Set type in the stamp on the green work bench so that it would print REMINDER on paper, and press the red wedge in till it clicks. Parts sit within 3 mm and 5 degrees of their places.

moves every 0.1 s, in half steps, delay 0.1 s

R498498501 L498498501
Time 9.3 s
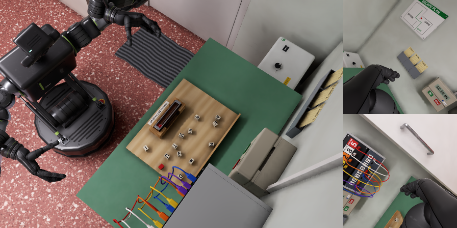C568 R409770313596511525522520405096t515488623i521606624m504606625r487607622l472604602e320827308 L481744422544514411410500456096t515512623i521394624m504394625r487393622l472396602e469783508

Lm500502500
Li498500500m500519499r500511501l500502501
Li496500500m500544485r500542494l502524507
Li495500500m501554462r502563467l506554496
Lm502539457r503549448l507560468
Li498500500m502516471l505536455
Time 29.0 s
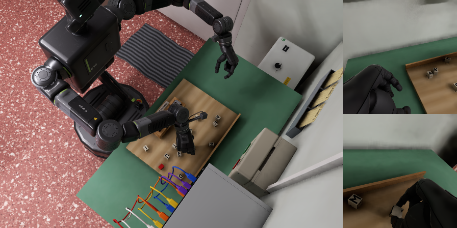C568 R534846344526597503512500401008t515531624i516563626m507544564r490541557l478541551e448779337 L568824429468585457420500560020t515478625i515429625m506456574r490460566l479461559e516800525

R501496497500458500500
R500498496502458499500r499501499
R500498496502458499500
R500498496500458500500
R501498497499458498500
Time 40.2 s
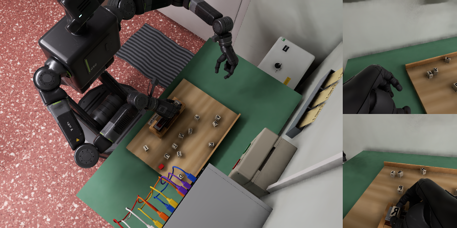C568 R514834394539577550579500439009t516530624i515562626m506545563r490543556l478542551e423806325 L568824429468585457420500560020t515478625i515429625m506456574r490460566l479461559e517800525

R497498499498500501500t501506499i501494499 L491500487500504500500
Rt501500500i500499500 L482502469500506500500
Rt501499500i500501500 L468508442500512500500
Rt501498500i500501500 L456512421500518500500
Ri500502500 L446516406502522499500
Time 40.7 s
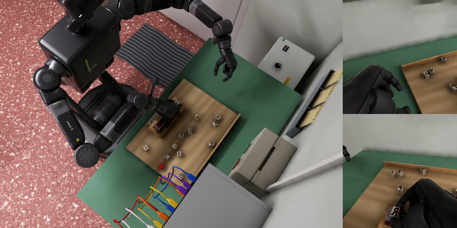C568 R514834394538578549579500439011t516528624i515563626m506545563r490543556l478542551e424806325 L564825422466585459423500564020t515478625i515429625m506456574r490460566l479461559e519804518

R497496499t500498500i500503500 L444516398501524497500
R495484496500502500500t500494500i500507500m500498503r500499504l500499502 L442518395501524497500
R491472487502504499500t499496500m500499503l501497503 L442518395500524500500
R479466456500510500500m500499507r500498507l501498505 L442518395500524500500
R466472425498516501500i500501499m500499507l500499503 L442516395500524500500
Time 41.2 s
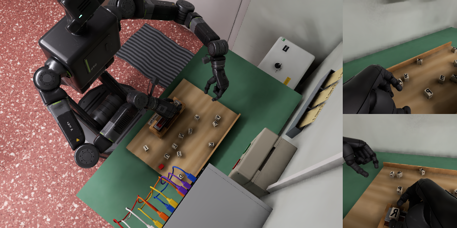C568 R514832393539578549579500438019t516523624i515570626m506544565r490542559l478540553e424805325 L553829401460585466435500576020t515478625i515429625m506456574r490460566l479461559e522810503

R455480401497520502500m500500506r500501503l500500502 L443516397501524497500
R449486392497522502500m500500502r500500502l501500502 L442516395501524497500
R448488391498522504500m500500502r500500502l501500502 L442518395499524498500
R448490391496524505500m500500502 L442518395500522500500
R450490389496524505500r500499501l500500502 L443518397500522500500
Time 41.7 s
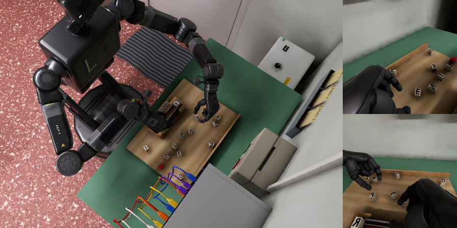C568 R503827368545580540567500425019t515523624i515571625m506543573r490541565l479539558e404798315 L538835374454585476454500589020t515478625i515429625m506456574r490460566l479461559e523815475

R450490389496524505500 L443518397499524498500e488492396
R449490388498524504500 L443518397499524498500
R451490391498524504500 L446516402499522498500
R449492392498524504500 L451514417500518500500
R452490393496524505500 L462512434500514500500
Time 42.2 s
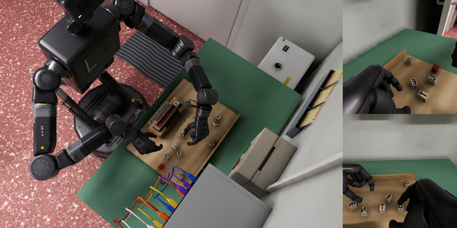C568 R493826344549582530552500415019t515523624i515571625m506543574r490540566l478539560e388793311 L526839352450585485470500595020t515478625i515429625m506456574r490460566l479461559e520813455

R451490391496524505500 L472508454499510498500
R454488396498522504500e439468501 L481504467499508498500
R459490407498520504500 L489500483
R465492423498518504500
R475494447499512503500
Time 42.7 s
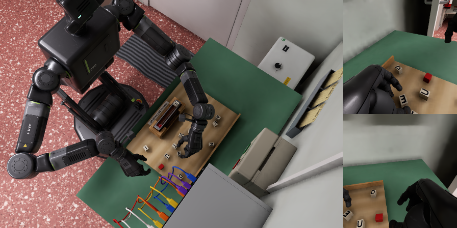C568 R482824318551584519536500407019t515523624i515571625m506543574r490540566l478539560e372786311 L519841340450586489479500598020t515478625i515429625m506456574r490460566l479461559e515811442

R486494466498508501500
R492494484
R497496495
hold
hold
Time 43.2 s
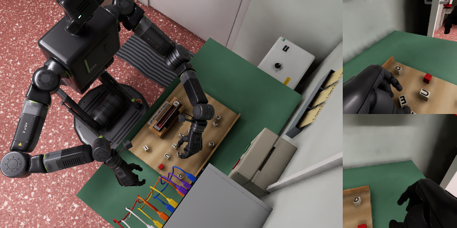C568 R478823309551585516529500404019t515523624i515571625m506543574r490540566l478539560e368785312 L519841340450586489479500598020t515478625i515429625m506456574r490460566l479461559e515811442

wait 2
R502498506 L500498504
R503498508
L500498504
L500498504
hold
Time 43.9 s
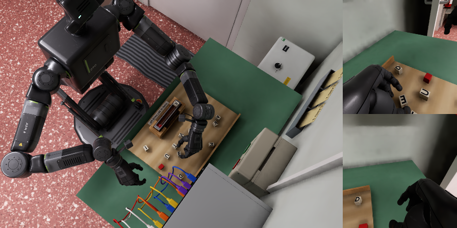C568 R478823310551585516529500404019t515523624i515571625m506543574r490540566l478539560e369785311 L520841340450586489479500598020t515478625i515429625m506456574r490460566l479461559e515811443

hold
L502502499
L501506494
L499514491500502500500
L499520491
L500524496
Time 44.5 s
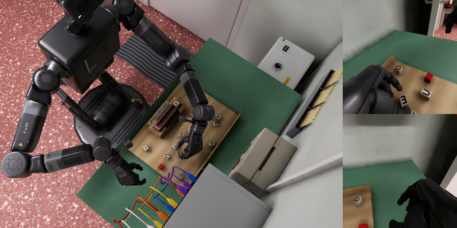C568 R478823310551585516529500404019t515523624i515571625m506543574r490540566l478539560e369785311 L520843339450586489479500598020t515478625i515429625m506456574r490460566l479461559e515811441

L502522499t500496500i500501501
L500516500497500499500t500494500i500504501
L498508501t500494500i500505500
L498504504t500495500i500507500
L499500506t500495500i500507500
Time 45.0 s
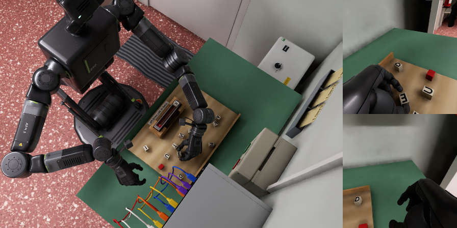C568 R478823310551585516529500404019t515523624i515571625m506543574r490540566l478539560e369785311 L520848338450586489480501598013t515472625i515432626m506456574r490460566l479461559e513812440

Lt500496500i500506500
L499498506t500498499i500504499
L499498506t500494498i501508498m500500499r500500499l500500499
Lt501489496i502511496m500500497r500500497l501500497
Lt501488496i502512496
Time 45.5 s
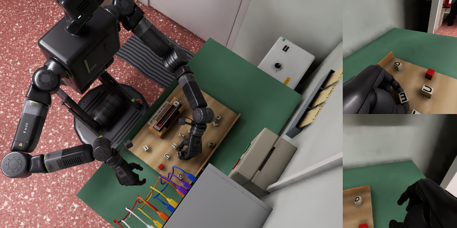C568 R478823310551585516529500404019t515523624i515571625m506543574r490540566l478539560e369785311 L520848339450586489480501598009t515470625i515437626m506456574r490460566l479461559e513813441

L499494503t501487496i502512496m500500497r500500497l501499497
L499482503500498500500t501487497m500500497r500500497
L500464504500494500500t501488497m500500497r500500497l500500498
L498440516497484499500m500500497r500500497l500500498
L496426534496472498500
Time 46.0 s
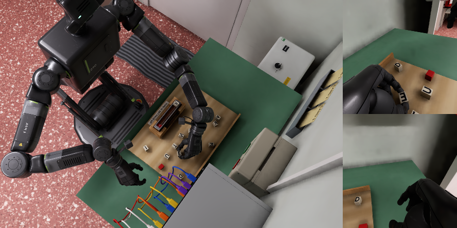C568 R478823310551585516529500404019t515523624i515571625m506543574r490540566l478539560e369785311 L520844339450586488477501597008t515470624i516438626m506456569r490460560l479460554e515812443

L490432569493464497500m500500497r500499497l500499498
L484446596493460497500e531526623
L478464617493458500500m500500497l500499498
L475468621494460499500m500500497r500499499
L477476622494462499500
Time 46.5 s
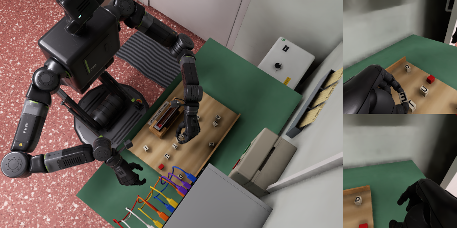C568 R478823310551585516530500404019t515523624i515571625m506543574r490540566l478539560e369785311 L518832354458586471452506587008t515470624i516438626m507456565r490459557l478459552e521817465

L478476624495462496500
L476480625495462496500m500499499r499499499l500499500
L477480619495462496500
L484494601496470498500
L491508575499480498500
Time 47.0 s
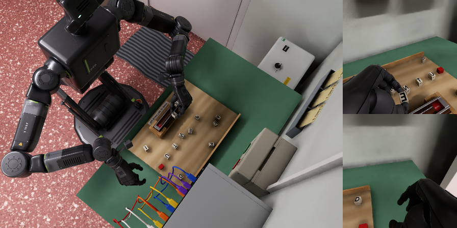C568 R478823310551585516529500404019t515523624i515571625m506543574r490540566l478539560e369785311 L513827382472585455427512567008t515470624i516438626m507455562r490458556l478458551e518821492

L499520543502490499500
L504522521
L505516508
hold
hold
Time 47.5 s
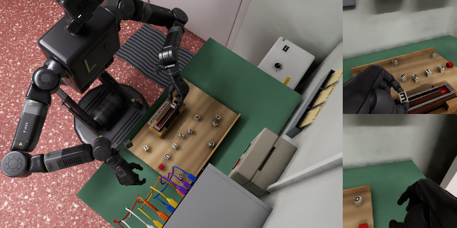C568 R478823310551585516529500404019t515523624i515571625m506543574r490540566l478539560e369785311 L512830393478585453421513560008t515470624i516438626m507455562r490458556l478458551e514822503

hold
hold
hold
L500500500
L499500498
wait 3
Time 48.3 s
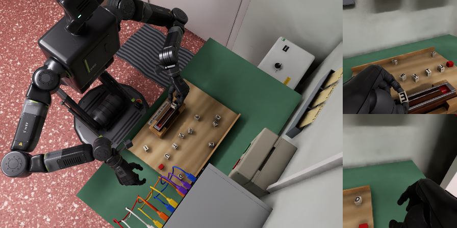C568 R478823310551585516529500404019t515523624i515571625m506543574r490540566l478539560e369785311 L512830392478585453421512560008t515470624i516438626m507455562r490458556l478458551e514822503

L500502504500496500500
L502506506500494500500
L502508506500494500500
L500508504
L499506503501500502500
L498504501503500505500
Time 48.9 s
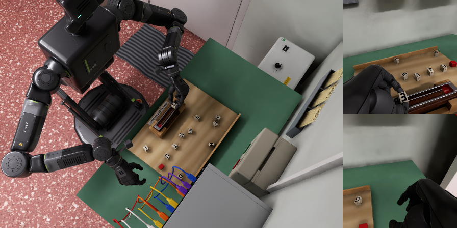C568 R478823310551585516529500404019t515523624i515571625m506543574r490540566l478539560e369785311 L512832393479585452419512558008t515470624i516438626m507455562r490458556l478458551e513823504

L501502502505500508500
L503502501509500511500
L504502500509500511500
L504504500509500511500
L503506501505500508500
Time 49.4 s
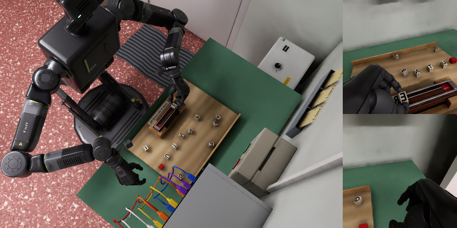C568 R478823310551585515529500404019t515523624i515571625m506543574r490540566l478539560e369785311 L513833393474586457419504558008t515470624i516438626m507455562r490458556l478458551e515823502

L504504502
L502502503
L502502503t502488497r500499500
hold
hold
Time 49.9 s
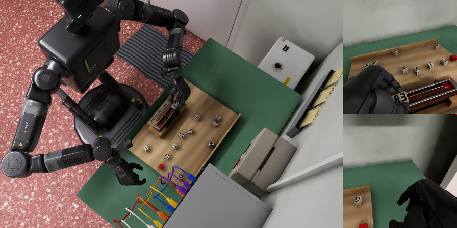C568 R478823310551585516529500404019t515523624i515571625m506543574r490540566l478539560e369785311 L513834393470586459419500558008t515470624i516438626m507455562r490458556l478458551e515822501

hold
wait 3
L500500504
hold
hold
hold
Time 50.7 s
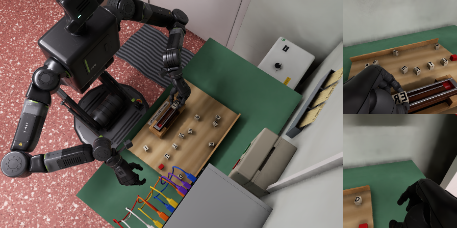C568 R478823310551585516529500404019t515523624i515571625m506543574r490540566l478539560e369785311 L513835394470586459419500558008t516470624i516438626m507455562r490457556l478458551e515822502

Lt500494499i500506499
L501498502502500499500t500501500i500501500
Li500499500
Lt500501500i500499500
Lt500501500i500498500
L498496501t500503500i500497500
L498484501t500506500i500494500m500501504r500501502l501502502
L499468498498500501500t499505500m500502507r500503504l500501503
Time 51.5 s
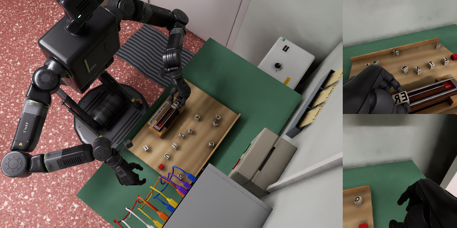C568 R478823310551585516529500404019t515523624i515571625m506543574r490540566l478539560e369785311 L513835394471587459419500558013t516473625i516434626m507455562r490457556l478458551e515822501

L502448482500504500500m500502508r500502506l501502505
L502438458502508499500m500500506r500501503l500501504
L505448423503510498500m500499505r500500502
L507470396505510497500r500500502l500500502
L507488381505510497500
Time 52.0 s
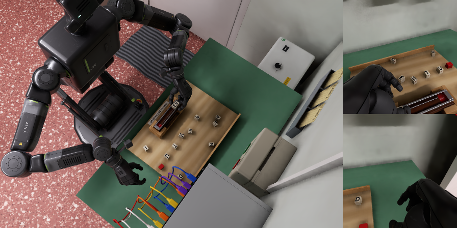C568 R478823310551585515529500404019t515523624i515571625m506543574r490540566l478539560e369785311 L514824387470587461421500561019t515477625i516429626m507457572r490460562l478460557e520819490

L507494379504510495500r500500502l501500502e507480381
L507498381504510495500r500500502
L510502382503510493500r500500502
L508510380501510494500l500501501
L510520382501510494500
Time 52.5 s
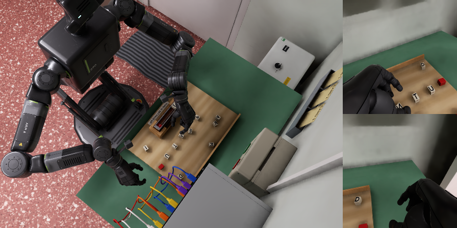C568 R478823310551585515529500404019t515523624i515571625m506543574r490540566l478539560e369785311 L516823358469590468427499568020t515478625i516429626m507456574r490460565l479460559e521815461

L509530385502510496500
L508536388502510496500
L507544393501510494500
L506552399501508494500
L506556413501508494500e460460423
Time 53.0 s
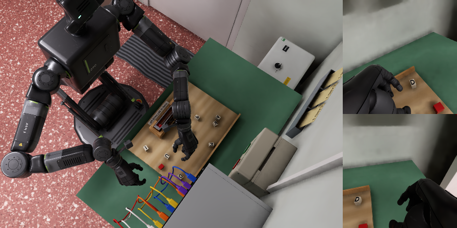C568 R478823310551585516529500404019t515523624i515571625m506543574r490540566l478539560e369785311 L518832328469592474434499575020t515478625i516429626m507456574r490460566l478461560e511807433

L506548432501506494500e469454437
L507536455e477460453
L506522472499502498500e479474468
L504510488
hold
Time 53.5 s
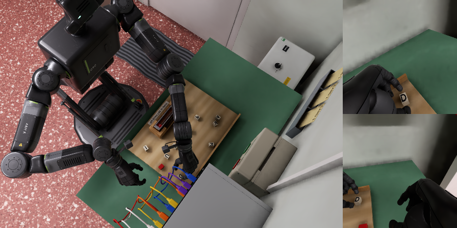C568 R478823310551585516529500404019t515523624i515571625m506543574r490540566l478539560e369785311 L519841315471593477437500578020t515478625i516429626m507456574r490460566l478461560e506800424

hold
hold
L501502502
L504506500e497494495
L505516497e495492492
